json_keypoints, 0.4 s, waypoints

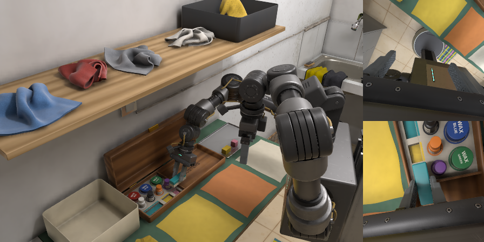R 578 -64 82, 14 34 -93, 93 -38 0, 27. L 274 156 455, 0 0 -100, 1 -100 0, 110. Base. Camera 188 1019 1060, 28 -81 -52, -94 -33 0
{"right": {"points": [561.2, -105.3, 193.4, 556.0, -55.1, 82.0, 599.6, -72.9, 81.9]}, "left": {"points": [274.6, 156.7, 574.5, 274.8, 91.4, 454.7, 274.1, 221.4, 454.4]}, "base": [0.0, 0.0, 0.000]}

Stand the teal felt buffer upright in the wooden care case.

{"right": {"points": [599.5, 14.7, 193.4, 597.5, 64.1, 82.1, 635.9, 48.4, 82.1]}}
